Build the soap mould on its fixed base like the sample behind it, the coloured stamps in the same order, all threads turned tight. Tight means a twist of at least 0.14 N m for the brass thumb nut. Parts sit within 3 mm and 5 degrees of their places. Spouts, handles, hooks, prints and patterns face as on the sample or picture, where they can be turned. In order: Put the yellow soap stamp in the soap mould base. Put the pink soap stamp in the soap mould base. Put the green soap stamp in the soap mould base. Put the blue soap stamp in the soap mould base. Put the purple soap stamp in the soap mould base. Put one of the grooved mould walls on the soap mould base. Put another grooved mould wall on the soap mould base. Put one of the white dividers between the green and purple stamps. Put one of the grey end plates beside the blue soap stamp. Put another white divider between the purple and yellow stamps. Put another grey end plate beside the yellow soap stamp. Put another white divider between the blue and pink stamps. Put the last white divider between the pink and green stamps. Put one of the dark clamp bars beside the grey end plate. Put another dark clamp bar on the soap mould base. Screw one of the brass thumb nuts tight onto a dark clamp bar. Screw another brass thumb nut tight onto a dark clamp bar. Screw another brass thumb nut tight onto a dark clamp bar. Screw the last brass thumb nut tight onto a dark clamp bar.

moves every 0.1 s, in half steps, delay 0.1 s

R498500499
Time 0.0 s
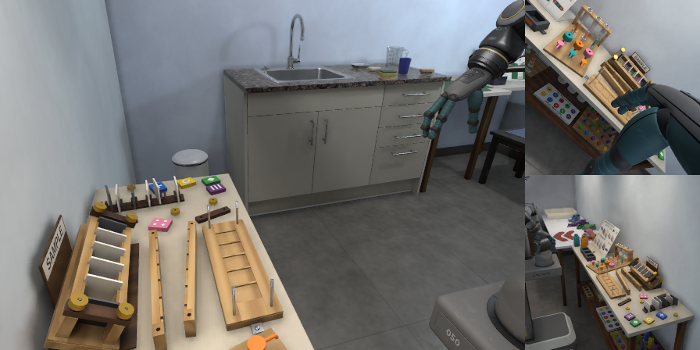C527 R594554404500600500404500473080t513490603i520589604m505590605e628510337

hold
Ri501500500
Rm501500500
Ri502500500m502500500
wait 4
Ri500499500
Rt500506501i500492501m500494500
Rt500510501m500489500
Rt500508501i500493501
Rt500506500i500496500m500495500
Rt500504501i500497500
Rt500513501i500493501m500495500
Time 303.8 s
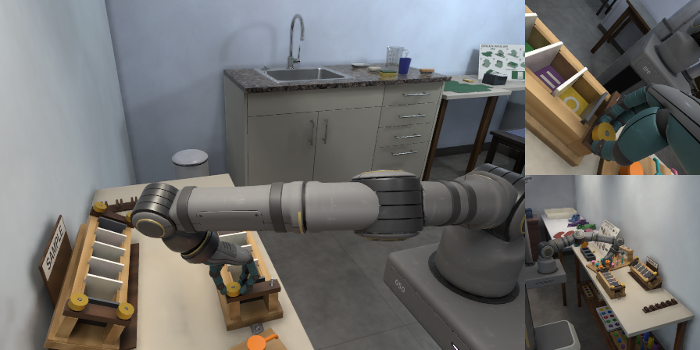C527 R492614364500600500598500519018t513523604i521553606m505554604e544559350

hold
hold
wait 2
R500498500t502514496i498492498m500494498
R500496500t500502500i500499500m500499500
Rt500499500i500501500m500501500
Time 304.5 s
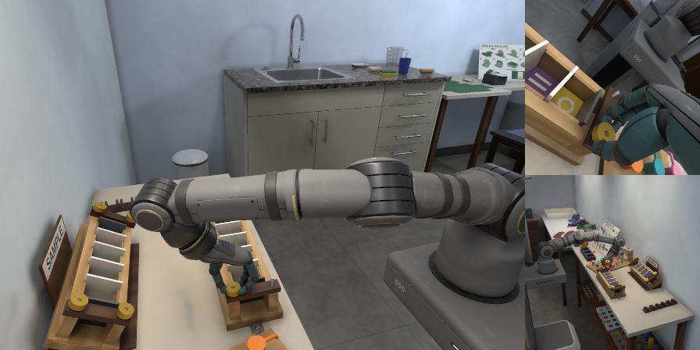C527 R492614364500600500599500514019t513523604i521554606m505554605e544558351

R499498502500492500500t500499500i500501500m500501500
R499500502500456500500t500498499i500502499m500502499
R500500500500412500500t500498500i500502500m500502500
R500500500500378500500t500493500i500509500m500508500
R500500500500362500500t500495500i499508500m500509500
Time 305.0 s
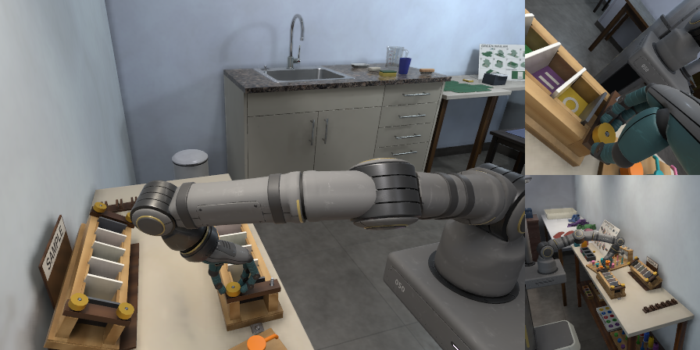C527 R492614364500600500591500542025t513520604i521557606m505557605e548555344

R502498501500358500500i499505499m500506500
R502498501502358501500t500499500m500501500
R502498501503358499500
R502498501503358499500
R500500500502358501500
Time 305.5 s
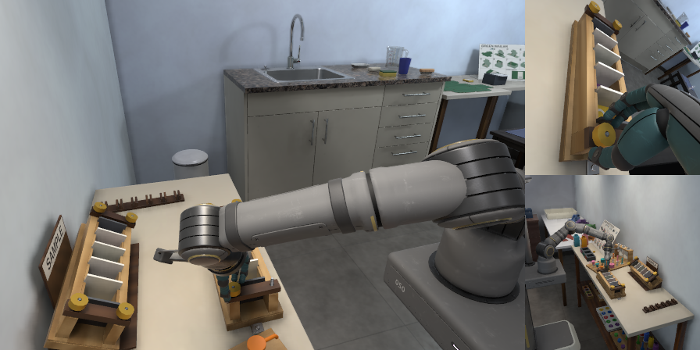C527 R492614364500600500513500599035t513515604i520563605m505564605e567540331

R500500500500358500500
R500500500500358500500
R499500497500366500500
R480502495499404502500
R457500495499448502500
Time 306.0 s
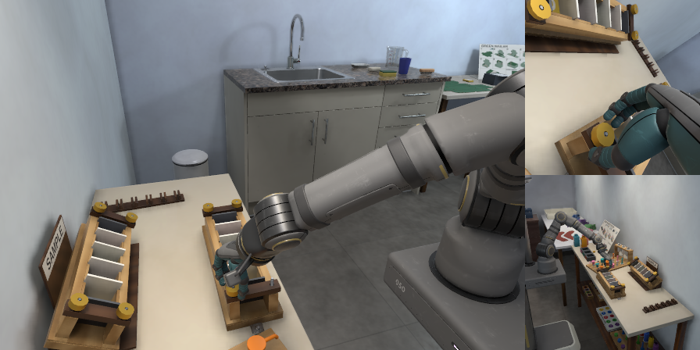C527 R492614364501600500424501565035t513515604i520563605m505563605e578522342

R446500504
R450500516t500501500
R467500535499500502500
R482496547t498505499
R499484546t496505499
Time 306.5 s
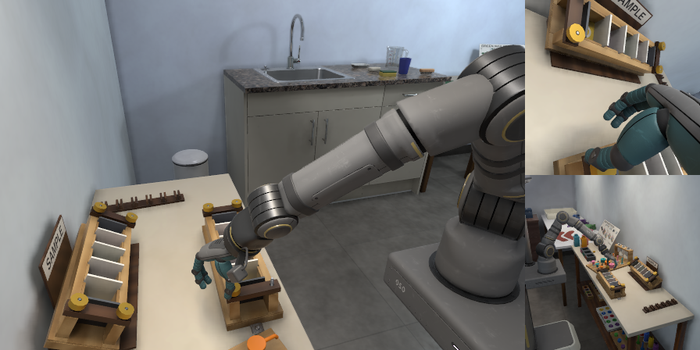C527 R483614366500600500415500553039t517512605i520563605m505563605e571523346

R508472543t492507499
R512470532
R512480508t496501500
R531490471t500499500
R556498443t501498500
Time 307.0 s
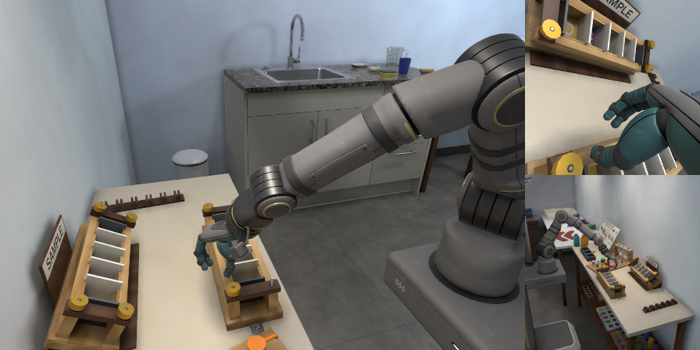C527 R484610372500600500415500553033t511518604i520563605m505563605e574520349

R553510446
R532522469
R510526491501500498500
R501520498
R500512500
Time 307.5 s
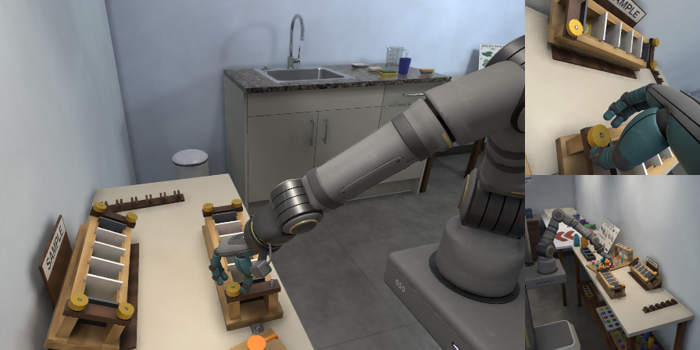C527 R492613364500600500415500553034t512516604i520563605m505563605e579520344

hold
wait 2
Rt500502500i500498500m500498500
Rt500504500i500496500m500495500
hold
Rt500504500i500496500m500495500
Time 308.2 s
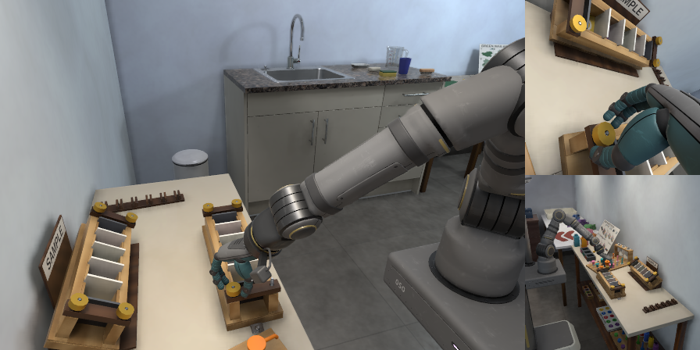C527 R492614364500600500415500553030t512518604i520561605m505560605e578520344

Ri500496500m500495500
Rt500503500i500496500
Ri500496500m500500501
Rt500503500i500496500m500501500
Rt501504500i499498500m500496499
Rt502516496i498493498m499490496
Rt502517494i498492497
Rt502519493i499490496m500490496
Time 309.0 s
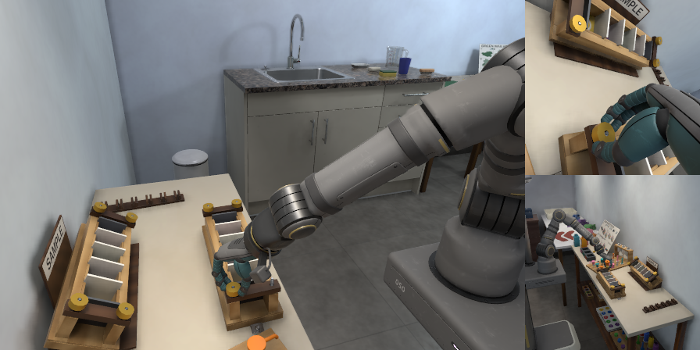C527 R492614364500600500415500553019t513523604i520555605m505555605e578520344

Rt502520493i499490497m500490496
Rt502521493i499488497m500489496
hold
Rt501521493
hold
hold
Rt503521493
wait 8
R499500502500546500500
R499500502500590500500
R498500499500626500500
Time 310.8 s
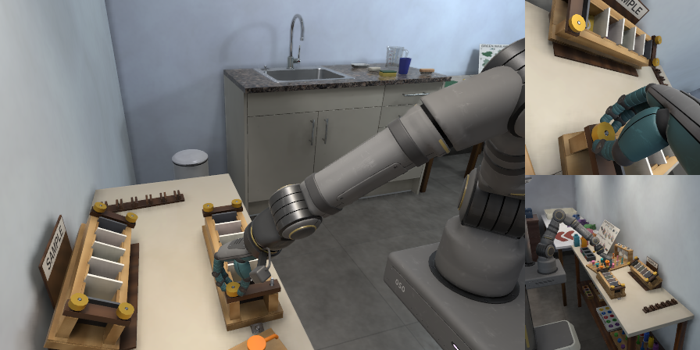C527 R492614364500600500422500563018t513523604i521554605m505554605e578524339

R500500500500638500500
R500500500500640500500
R502500501500634500500
R502500501501596498500
R504500501501552498500
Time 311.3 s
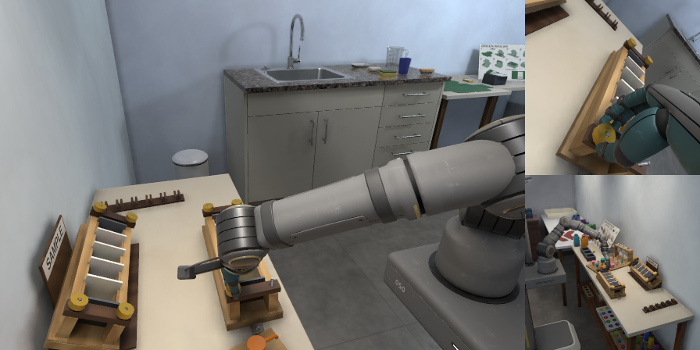C527 R492614364499600500506500600017t508524604i521553605m505555605e566542330

R504500501501520498500
hold
hold
hold
R499500502500544500500
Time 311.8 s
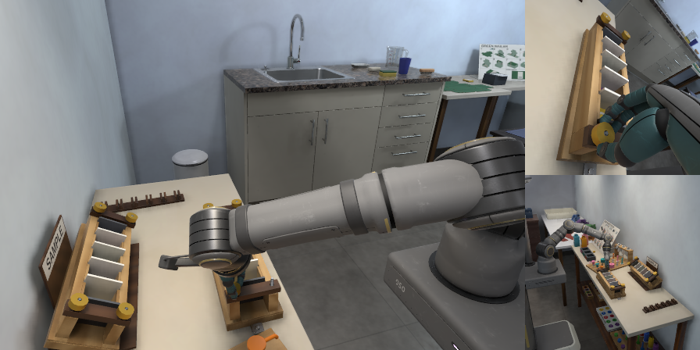C527 R492614364500600500521500598017t507524604i521553605m505554605e564544330

R499500502500582500500
R499500502500580500500
hold
R500498500498518499500
hold
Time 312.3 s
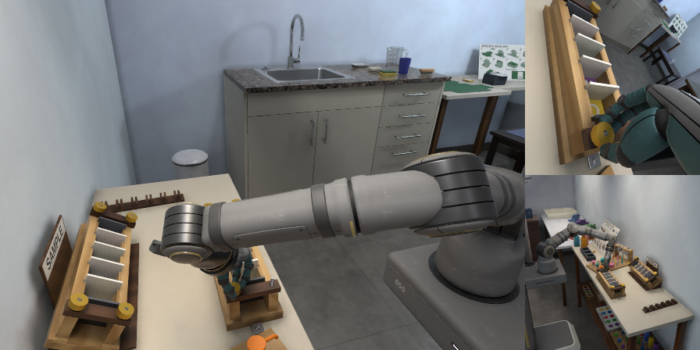C527 R493614364500600501556499583014t505526603i521554605m505552604e556550335

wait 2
R495498502t506509498i499494498m500496498
R495496502t500499500i500499500m500499500
Ri500501500m500501500
Rt500498500i500502500m500502500
Rt501498500i500502500m500502500
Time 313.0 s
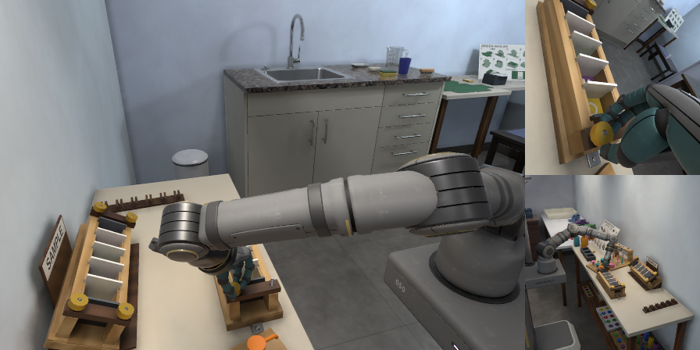C527 R492614364501600500557500582017t503525603i522555606m505554605e556550335

Rt501497500i500502500m500502500
Rt505491501i499507500m500508500
Rt506492501m500509500
Rt507494501i499505500
Ri499502500m500503500
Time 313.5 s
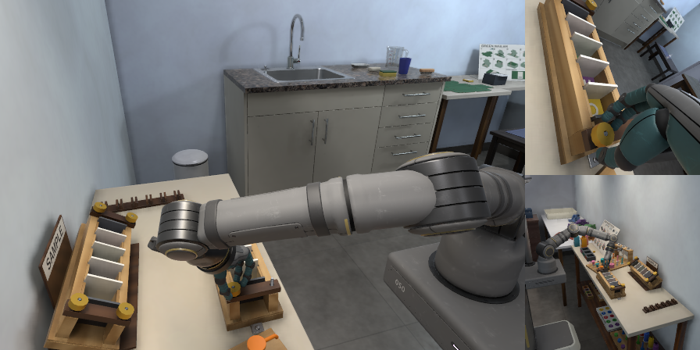C527 R492614364500600500557500582033t508517604i521562606m505562605e555550335

R499488502t503497501i499503500m500502500
R499468502
R504454482500486500500t501498500
R512454449500462500500
R519468409500434500500
